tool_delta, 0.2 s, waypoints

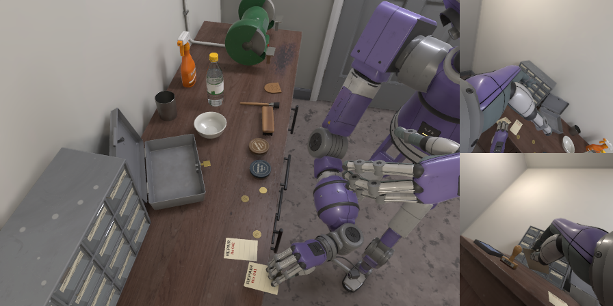R 109 785 260, -82 44 -37, -40 -90 -19, 0, tips 15 41 124, 22 52 126, 4 52 124, -13 50 121. L 217 359 304, -53 44 73, 80 -2 60, 96, tips 15 12 123, 21 -106 124, 4 -106 125, -13 -107 122. Camera 858, 0 77 64, 100 0 0

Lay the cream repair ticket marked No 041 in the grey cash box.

R473522500500500501500t500511496i499493497m500500500r500498500 L500500500500500500500
